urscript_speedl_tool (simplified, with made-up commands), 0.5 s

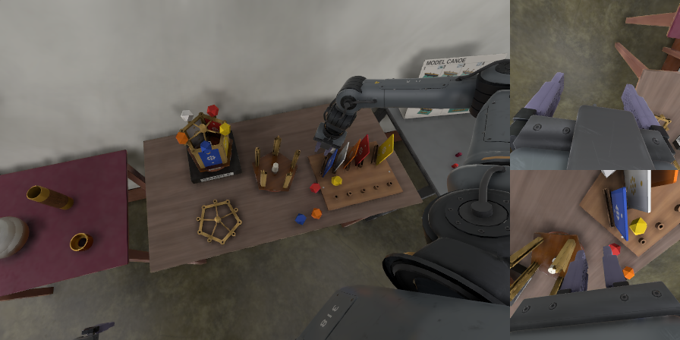R 258 754 417, 0 100 0, 90 0 -43, 27. L -414 761 -203, 0 100 0, -15 0 99, 94. Base. Camera 957, 0 92 40, 100 0 0

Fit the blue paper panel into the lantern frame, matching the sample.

right: speedl(in_tool([0.066, 0.115, 0.055, 0.00, 0.00, -0.06]), a=5)
right: rq_move(183)
left: speedl(in_tool([0.000, 0.000, 0.000, 0.00, 0.00, 0.00]), a=5)
left: rq_move(0)
set_base([0.000, 0.000, 0.000])
